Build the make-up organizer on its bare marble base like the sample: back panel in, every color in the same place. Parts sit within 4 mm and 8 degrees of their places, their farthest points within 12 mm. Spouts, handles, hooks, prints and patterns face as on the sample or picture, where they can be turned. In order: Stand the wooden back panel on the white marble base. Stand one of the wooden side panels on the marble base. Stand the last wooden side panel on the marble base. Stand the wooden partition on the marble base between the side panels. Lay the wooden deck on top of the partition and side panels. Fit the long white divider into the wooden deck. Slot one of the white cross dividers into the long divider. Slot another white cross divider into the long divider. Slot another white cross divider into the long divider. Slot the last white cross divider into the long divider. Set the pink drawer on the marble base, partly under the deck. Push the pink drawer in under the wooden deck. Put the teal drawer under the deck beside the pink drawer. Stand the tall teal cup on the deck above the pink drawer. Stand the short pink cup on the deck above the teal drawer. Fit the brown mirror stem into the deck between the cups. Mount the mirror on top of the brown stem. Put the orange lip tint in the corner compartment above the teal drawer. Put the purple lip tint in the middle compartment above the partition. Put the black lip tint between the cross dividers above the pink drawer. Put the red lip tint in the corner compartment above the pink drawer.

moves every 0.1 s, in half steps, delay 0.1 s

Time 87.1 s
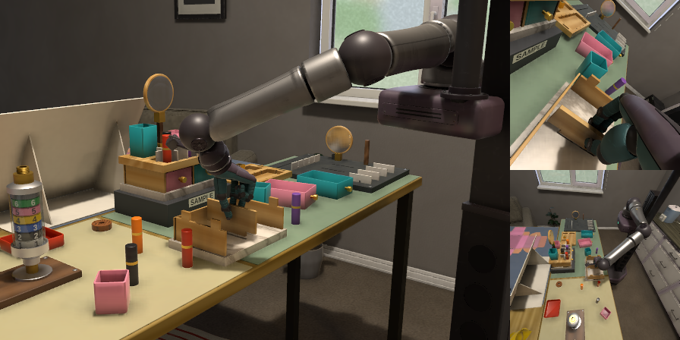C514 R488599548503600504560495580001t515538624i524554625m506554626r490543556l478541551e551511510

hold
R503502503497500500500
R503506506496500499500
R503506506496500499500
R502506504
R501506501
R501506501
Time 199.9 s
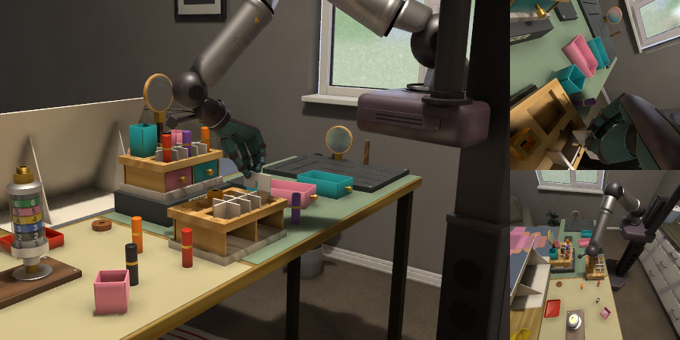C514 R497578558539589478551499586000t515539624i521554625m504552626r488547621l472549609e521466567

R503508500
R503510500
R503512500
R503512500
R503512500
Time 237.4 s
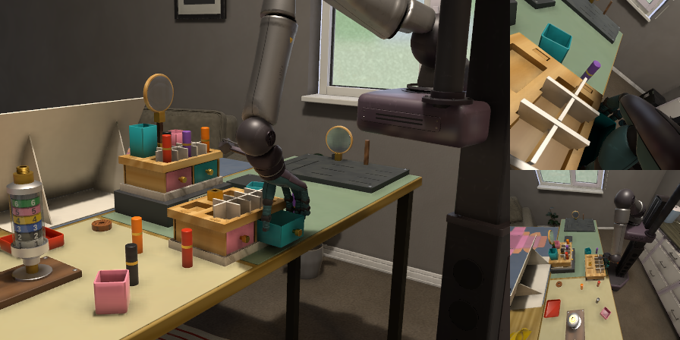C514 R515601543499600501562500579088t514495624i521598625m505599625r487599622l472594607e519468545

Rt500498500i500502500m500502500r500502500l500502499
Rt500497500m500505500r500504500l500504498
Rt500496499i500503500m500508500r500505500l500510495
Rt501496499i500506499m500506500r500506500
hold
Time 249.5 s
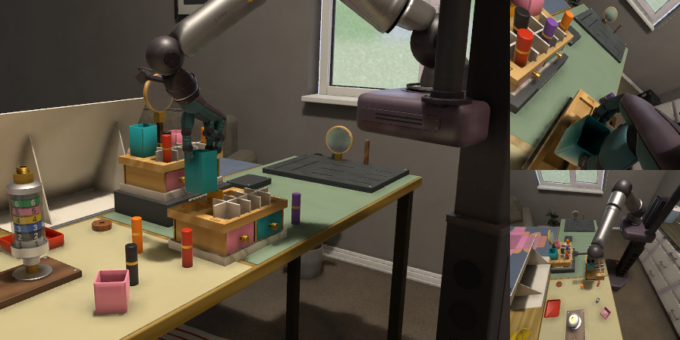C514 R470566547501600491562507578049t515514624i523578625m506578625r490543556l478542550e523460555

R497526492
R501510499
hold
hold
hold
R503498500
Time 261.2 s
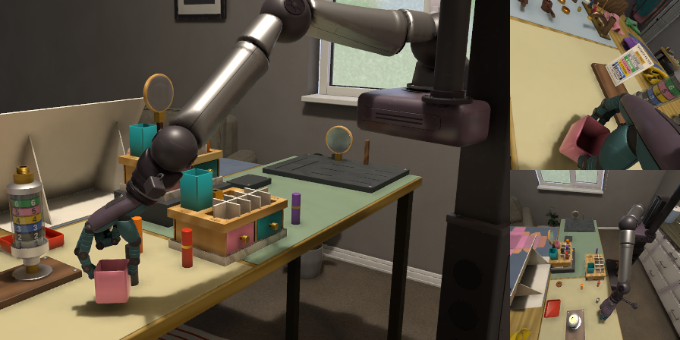C514 R439599471500600501400500491049t515512624i524576625m506576625r490540559l479539554e515492526

R503496500r500501498l500501498
hold
hold
R504472501r499501499l500501499
R506444505499498501500
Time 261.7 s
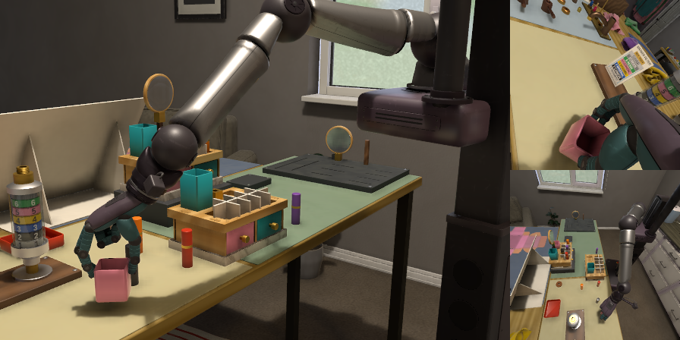C514 R439598471500600501400500490049t515512624i524576625m506576625r491541557l479540552e515492526

R509410514497494506500
R517392526496488510500r500502499l500501500e518396530
R524386542495484520500e532374530
R533390555494480527500e545368525
R541408568494480527500e540388548
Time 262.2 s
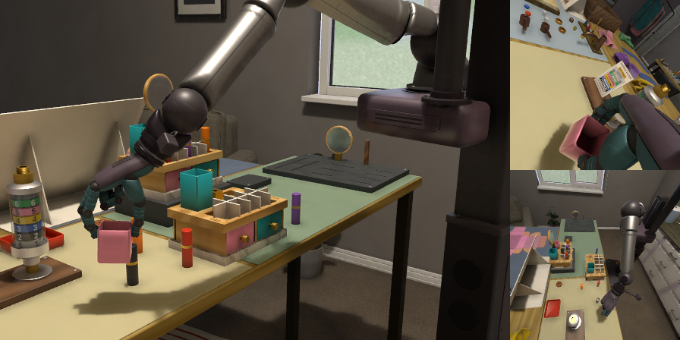C514 R441577476490599498402489483049t515512624i524576625m506576625r490543556l478542551e520470532

R545426575492480523500e522424594
R547440579491480522500e509452631
R550442590491478519500e512466658
R555444600492474514500
R560448612495472509500
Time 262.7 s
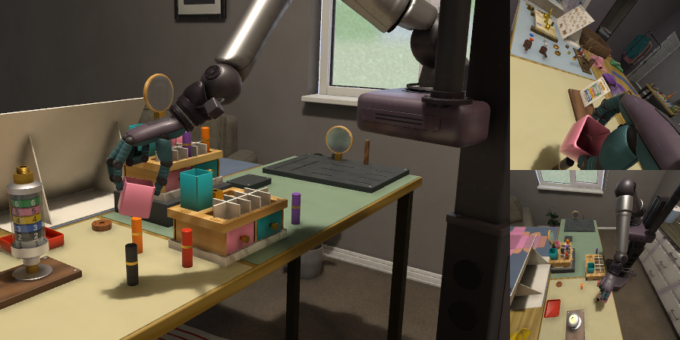C514 R448565491477597491408475471049t515512624i524576625m506576625r490543556l478542551e523458550

R561456619497472500500
R561462622500472494500
R563468623502472489500
R562470625505472486500
R562472625508472483500
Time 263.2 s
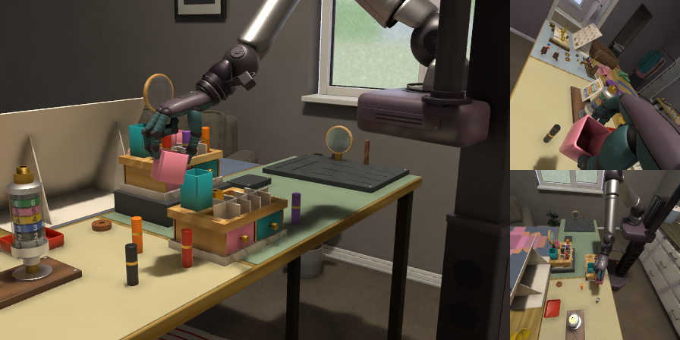C514 R461557515480597485414476454049t515512624i524576625m506576625r490543556l478542551e534452581

R560474626509472481500
R562476625511472480500
R562482625513472480500
R562492625513472480500
R559508622513472480500e548494536
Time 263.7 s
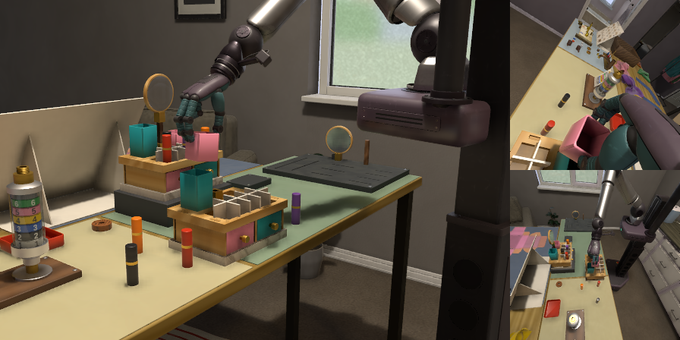C514 R475553543497600491424492435049t515512624i524576625m506576625r490543556l478542551e554446600

R557528618515472481500
R552556606512474484500
R545580590511476485500
R534600564507482490500
R521604542505486494500
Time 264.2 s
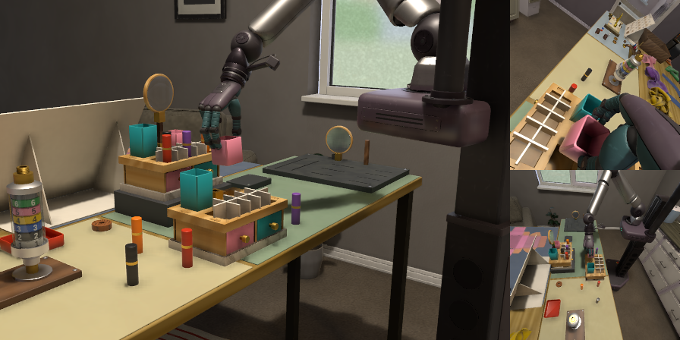C514 R485564564509600500437505423049t515512624i524576625m506576625r490543556l478542551e556452608

R514594521
R507574510
R506544503
R504520501
hold
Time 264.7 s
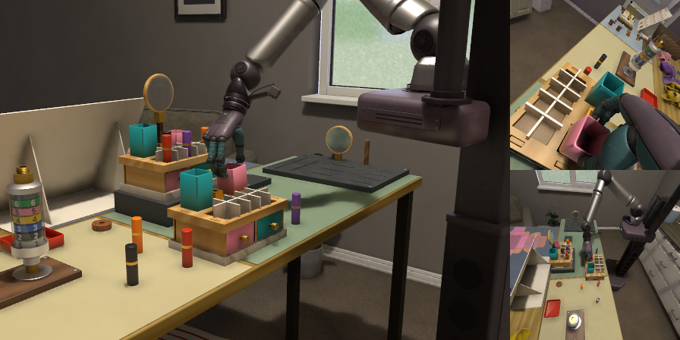C514 R486579567510599501439507421049t515512624i524576625m506576625r490543556l478542551e552461612

hold
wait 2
R500498497
R501498496500498500500
R501504496
R503508497
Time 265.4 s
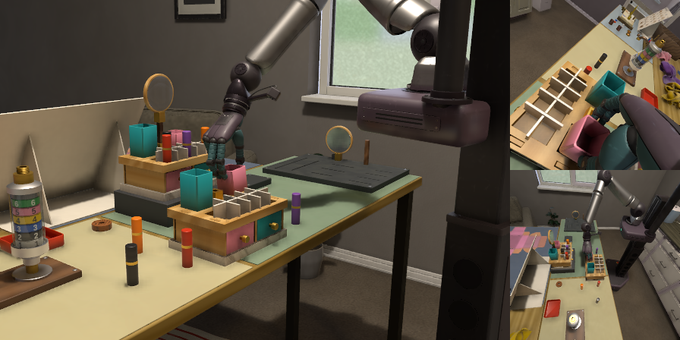C514 R486579567510599501440507421049t515512624i524576625m506576625r490543556l478542551e551462612

R501508499
R500506500
R499502499
R499500499
R499500499
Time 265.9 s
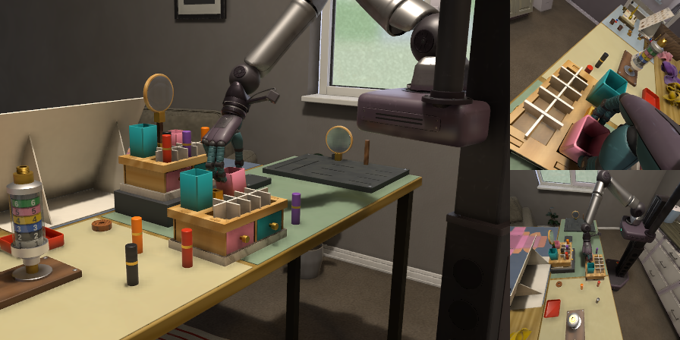C514 R485581567510599501440507420049t515512624i524576625m506576625r490543556l478542551e550463612

hold
R503502500502500504500
R506506500500500508500
R510508501499500513500
R513508501498500517500
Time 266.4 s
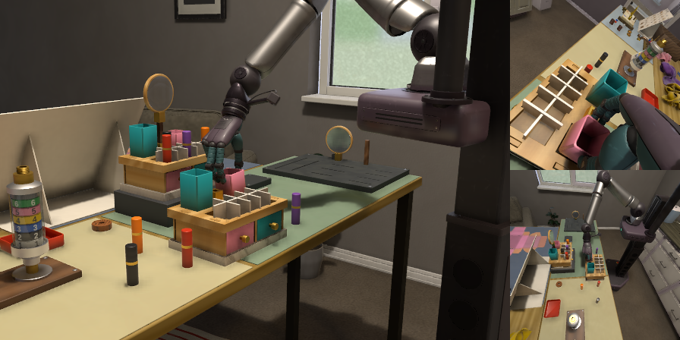C514 R485582567508600502440506420049t516512624i524576625m506576625r490543556l478542551e550464612

R513508501496500516500
R511508500498500511500
R507508501
R506508500
R504506498
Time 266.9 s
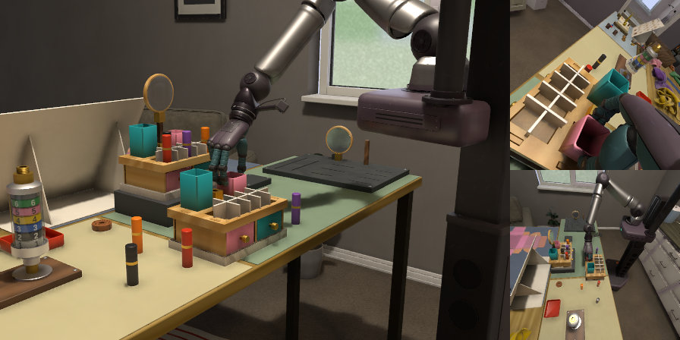C514 R486584567500600500440500420049t516512624i524576625m506576625r490543556l478542551e555467618

hold
R503502500
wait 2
Rt500510499i500496499m500495499
R503498500t500502500i500499500m500499500
R503484500t500499500i500502500m500502500
R503468500t500497500i500504500m500504500
R503452500t500494500i500508500m500508500r500500501l500500501
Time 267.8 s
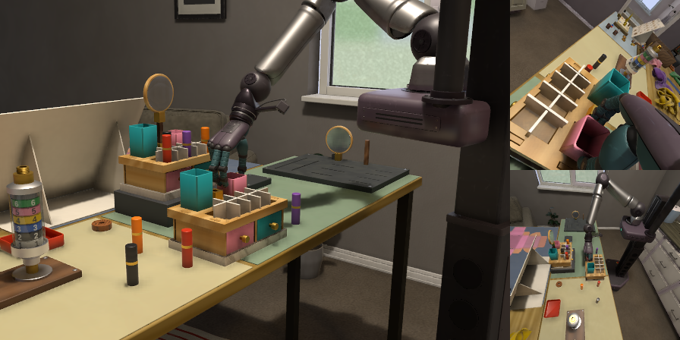C514 R487582567500600500440500420053t515510624i524578625m506578625r490543556l478542551e555467618

R503446500t500494500i500508500m500509500r500498504l501498503
R503460500t500498500m500506500r500499503l501497504
R503476500t500501500i500502500r500498506l500499504
Rl500499502
Rr500500504l500500502
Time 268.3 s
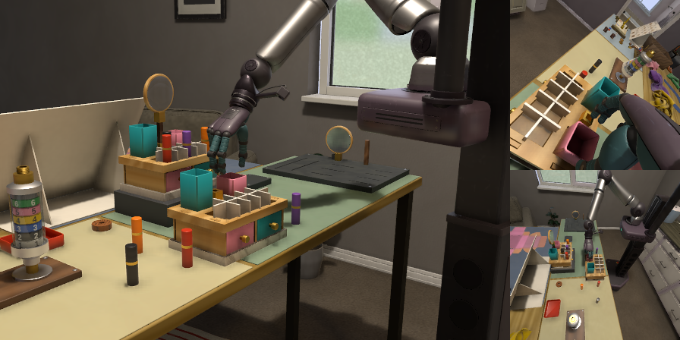C514 R487575567500600500440500420065t515507624i524586625m506586625r490540562l478540556e558461616

Rr500500502
Rr500500502l501500502
Ri500501500m500499500
Rt500496501i498506501m499489498
Rt500489500i495513500m499467480r500500501
Rt500484499i494515499m500461461l500500501
Rt500485498i494513498m501472458
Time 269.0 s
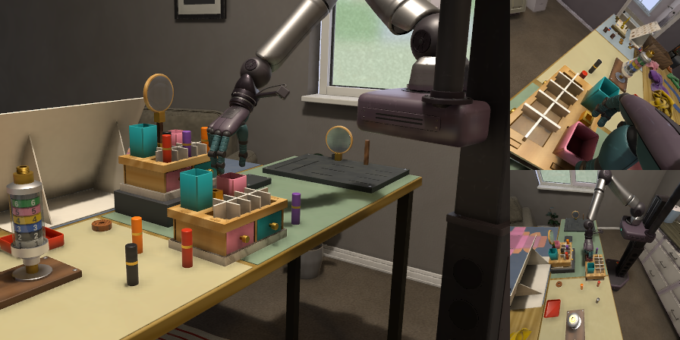C514 R487575567500600500440500420064t515500625i520596626m505562614r490540565l479539558e558461616

Ri496507498l500500501
hold
Rm500499494
Rm500500495
R506488503t500512502i500489501
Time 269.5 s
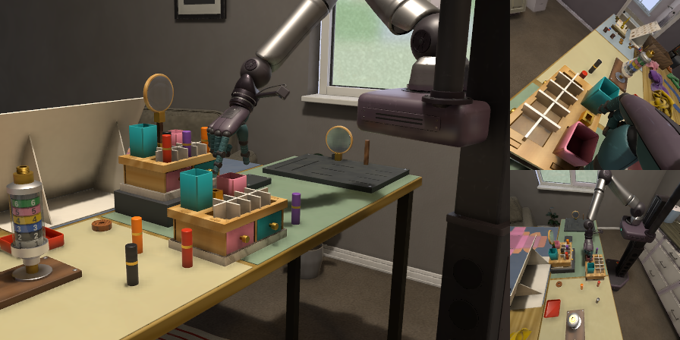C514 R487575567500600500440500420071t515487623i515603625m506543576r490540566l479539559e558461616

R512470511500502500500i500488501
R525456532500508500500t500514501i500489500
R542450558500516500500t500510499i500491499
R558456578500526500500t500509500i500490500
R567466589500536500500t500511500i500488500
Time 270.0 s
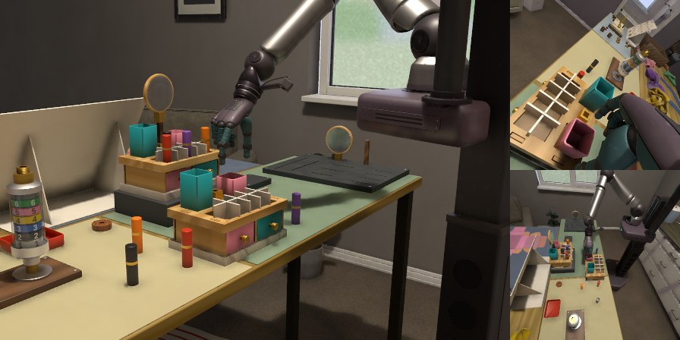C514 R489570571500600500437500423048t515503625i515589625m506543574r490540566l479539559e564457617

R569478591501544499500t500512500i500488500
R566486588501548499500t500510500i500495500
R561492584501550499500t500503500
R561496581501550499500t500501499i500495499
R560498583501550499500t500502500i500498500
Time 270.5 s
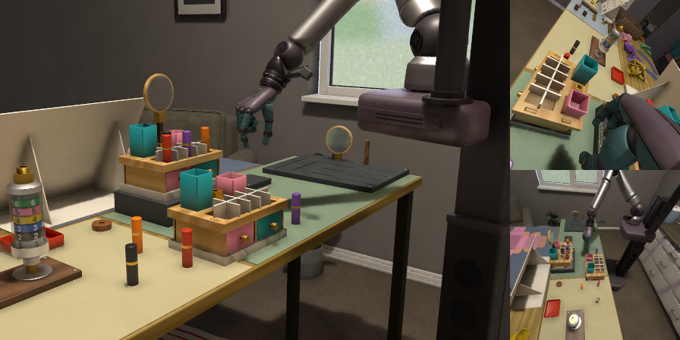C514 R502565589500600501417501444027t515517625i515576626m506543574r490540566l479539559e583449618

R561500581501550499500t500503500i500496500
R560502583500550497500t500509499i500492499m500500498r500500498l500500498
R560502583500548497500t500502500i500498500m500500501r500500501l500500501
R560502583500548497500i500503500m500500501r500500501
R561500581501548499500
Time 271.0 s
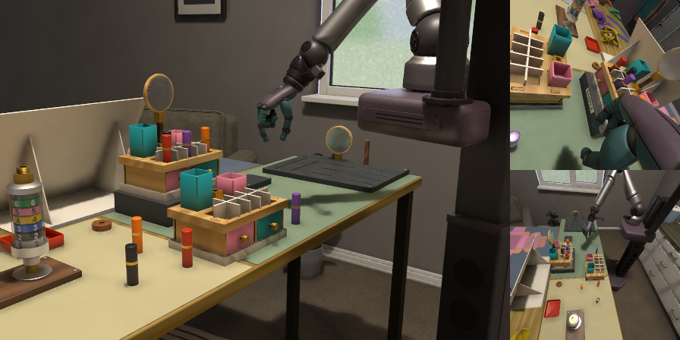C514 R516565608502600500402502480018t515523624i516569625m506543574r490540566l478539559e598445616

R561500581501550499500
R560502580500550497500
R558502581500550497500t500499500
R558502581500550497500
R558500581500550497500
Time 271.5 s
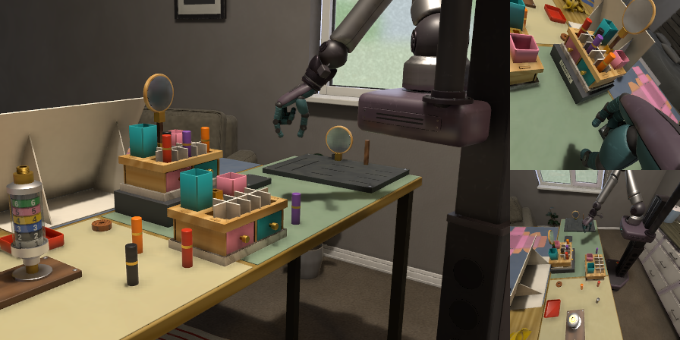C514 R526566623503600499401504512022t515521624i516573625m506543574r490540566l478539560e604442614

R561500581500548497500
R560500580500548497500
R560502583501550499500
R560502583501550499500
R560502583500550497500
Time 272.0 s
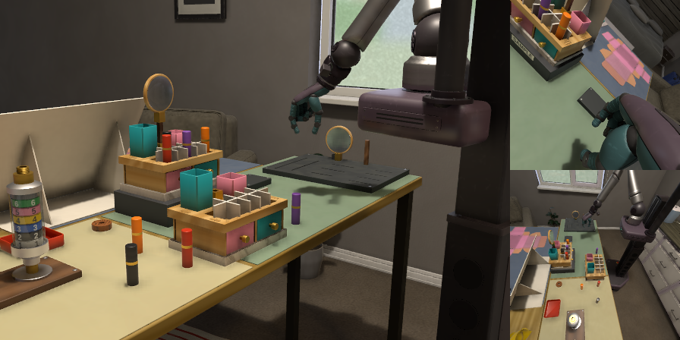C514 R540566642504600497413505548023t515520624i516573625m506543574r490540566l478539560e607440611

R560500580500548497500
R558500581499548499500
R560500580500550500500
R558500581500550500500
R558500581501550499500
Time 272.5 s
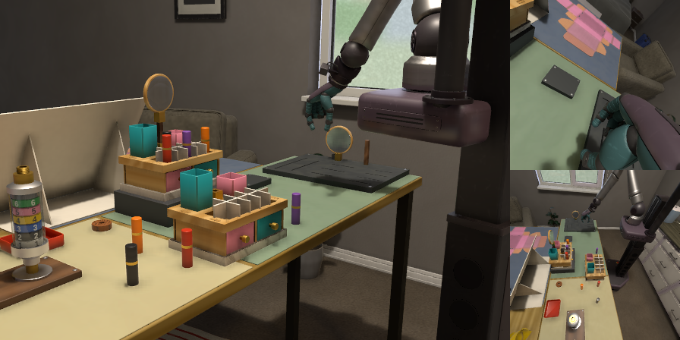C514 R550567657504600495432507573023t515520624i516573625m506543574r490540566l478539560e604439610

R558500581501550499500
R560502580501550499500
R561502581500550500500
R560502580500548500500
R560500580501548499500
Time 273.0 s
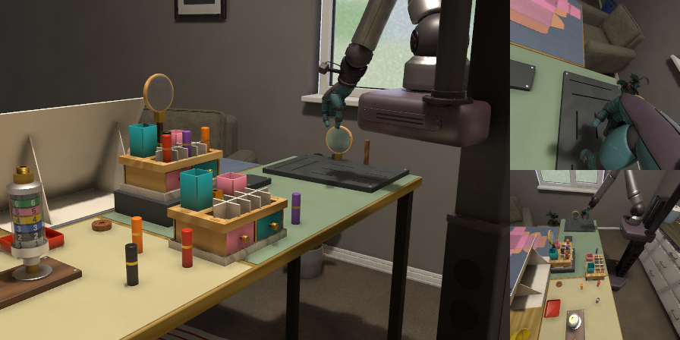C514 R562567674502600493462507592023t515520624i516573625m506543574r490540566l478539560e595439611

R560500580503548500500
R560500580503550500500
R560500580504550498500e394544511
R560500580504550498500e386556512
R557500580507548498500e384570513
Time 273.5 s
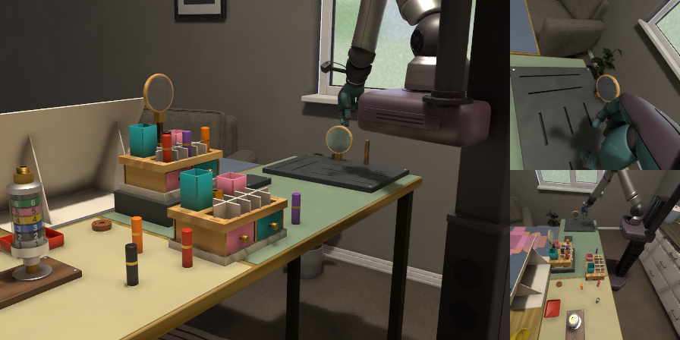C514 R576568692500600494500506600023t515520624i516573625m506543574r490540566l478539560e575447614

R558500581507548498500e390586516
R558502581507548498500
R558504581507550498500
R563510585508548497500
R567518592507546495500
